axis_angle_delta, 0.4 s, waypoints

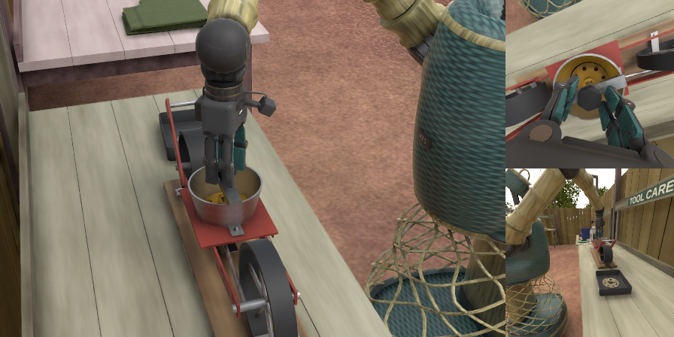R 671 145 222, 0 0 -100, 55 84 0, 46. Camera 857 1092 861, -20 -81 -55, -97 24 0

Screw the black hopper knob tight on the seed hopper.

position: 0.1 -0.1 0.0; rotation: -0.01 0.00 1.00 50.0
